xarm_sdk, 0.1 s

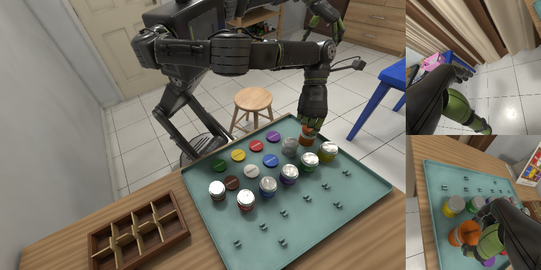R 549 -53 84, -1 1 -100, 40 -92 -1, 29, tips 15 16 124, 15 77 125, 6 44 63, -10 41 56, -22 42 51. L 437 281 209, 0 0 -100, -100 0 0, 96, tips 15 12 123, 21 -106 124, 4 -106 125, -13 -107 122, -28 -104 102. Base. Camera 607 -566 570, -52 45 -73, 77 62 -17
right.set_servo_cartesian([549.5, -53.0, 83.6, -179.5, 0.2, 23.5])
right.set_gripper_position(261)
right.move_thumb(15.0, 16.2, 124.0)
right.move_index(15.1, 76.9, 125.2)
right.move_middle(6.1, 44.4, 63.0)
right.move_ring(-10.1, 41.4, 56.5)
right.move_little(-21.8, 41.8, 51.1)
left.set_servo_cartesian([436.7, 281.4, 208.5, 179.9, -0.1, -90.0])
left.set_gripper_position(850)
left.move_thumb(15.1, 12.0, 123.1)
left.move_index(21.1, -105.7, 124.2)
left.move_middle(4.0, -106.2, 125.3)
left.move_ring(-12.5, -106.9, 121.5)
left.move_little(-28.1, -104.4, 102.2)
base.move(0.0, 0.0, 0.0)

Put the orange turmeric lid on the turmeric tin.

right.set_servo_cartesian([549.6, -52.7, 82.0, -179.5, 0.1, 23.5])
right.set_gripper_position(125)
right.move_thumb(15.4, 28.0, 122.3)
right.move_index(16.2, 64.3, 123.5)
right.move_middle(6.1, 44.9, 63.1)
right.move_ring(-10.4, 42.7, 55.8)
right.move_little(-21.3, 41.2, 51.6)
left.set_servo_cartesian([437.2, 281.3, 208.3, 179.9, -0.1, -90.0])
base.move(-0.1, -0.2, 0.0)
